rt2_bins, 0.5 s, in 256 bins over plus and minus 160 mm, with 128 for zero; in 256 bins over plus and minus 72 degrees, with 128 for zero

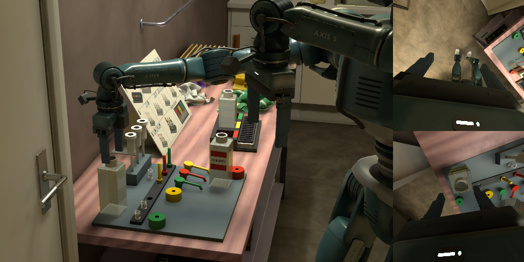R 623 -317 190, 0 0 -100, -61 -79 0, 68. L 436 202 438, 0 0 -100, 0 -100 0, 110. Base. Camera 909 1178 884, -30 -87 -39, -95 33 0

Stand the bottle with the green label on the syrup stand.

0 130 120 89 128 128 128 97 128 128 128 128 128 128 0 128 128 128
